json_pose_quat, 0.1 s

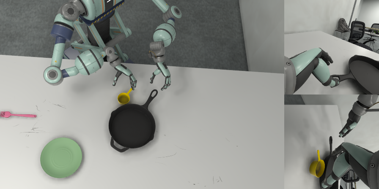R 488 -210 113, 41 -49 -77, 76 65 0, 93, tips 15 -9 124, 21 98 127, 4 102 125, -12 103 122. L 619 -72 137, 15 -60 -78, -97 -25 0, 58, tips 15 -11 124, 21 -83 126, 4 -84 125, -12 -84 122. Camera 1009 -766 1685, -24 34 -91, 69 72 9
{"right": {"position": [0.488, -0.210, 0.113], "rotation": [0.309, 0.395, 0.853, -0.145], "gripper": 0.093, "thumb": [0.015, -0.009, 0.124], "index": [0.021, 0.098, 0.127], "middle": [0.004, 0.102, 0.125], "ring": [-0.012, 0.103, 0.122]}, "left": {"position": [0.619, -0.072, 0.137], "rotation": [0.204, 0.747, -0.577, 0.260], "gripper": 0.058, "thumb": [0.015, -0.011, 0.124], "index": [0.021, -0.083, 0.126], "middle": [0.004, -0.084, 0.125], "ring": [-0.012, -0.084, 0.122]}}

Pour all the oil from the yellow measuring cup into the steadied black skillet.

{"right": {"position": [0.487, -0.210, 0.113], "rotation": [0.308, 0.396, 0.853, -0.144], "index": [0.021, 0.103, 0.125], "ring": [-0.013, 0.103, 0.122]}, "left": {"thumb": [0.015, -0.010, 0.124], "index": [0.021, -0.084, 0.126]}}
